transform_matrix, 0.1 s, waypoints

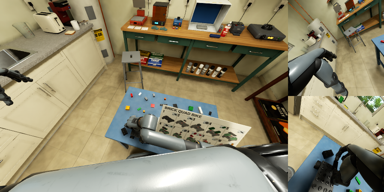R 331 37 57, 1 0 -100, 53 85 0, 14, tips 17 24 108, 26 66 109, 6 44 66, -13 41 58. L 433 471 413, 1 0 -100, -100 0 -1, 96, tips 17 13 122, 29 -106 123, 6 -107 125, -18 -107 121. Base. Head -7 55. Camera 121 -9 719, 57 -7 -81, -13 -99 0
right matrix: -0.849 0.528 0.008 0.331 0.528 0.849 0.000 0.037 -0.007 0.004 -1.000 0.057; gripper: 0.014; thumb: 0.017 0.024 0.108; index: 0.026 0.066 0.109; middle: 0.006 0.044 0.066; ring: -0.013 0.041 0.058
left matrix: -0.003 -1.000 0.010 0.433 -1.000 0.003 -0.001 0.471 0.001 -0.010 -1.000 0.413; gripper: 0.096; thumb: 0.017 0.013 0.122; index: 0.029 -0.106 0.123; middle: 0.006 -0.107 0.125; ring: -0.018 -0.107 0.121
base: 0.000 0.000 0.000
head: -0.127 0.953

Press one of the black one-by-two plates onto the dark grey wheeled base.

right matrix: -0.860 0.510 0.009 0.307 0.510 0.860 -0.004 0.027 -0.010 0.002 -1.000 0.053; gripper: 0.000; thumb: 0.018 0.034 0.104; index: 0.025 0.056 0.104; middle: 0.006 0.044 0.064
left matrix: 0.001 -1.000 -0.001 0.434 -1.000 -0.001 0.000 0.471 0.000 0.001 -1.000 0.413
